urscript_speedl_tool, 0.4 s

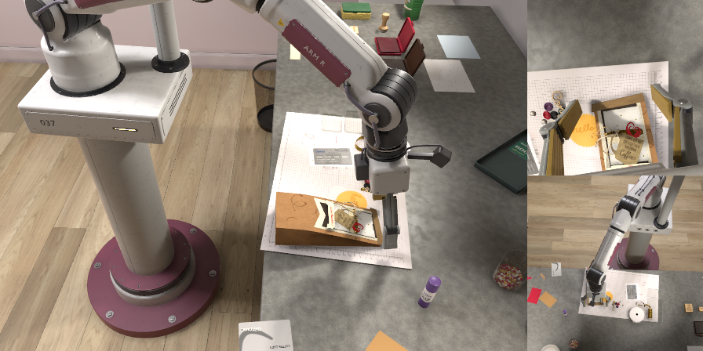R 231 658 538, 17 98 0, -2 0 -100, 108. Camera 1444, 0 71 70, 100 0 0

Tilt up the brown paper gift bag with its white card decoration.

speedl(in_tool([-0.004, 0.000, 0.022, 0.00, 0.00, 0.00]), a=5)
rq_move(63)
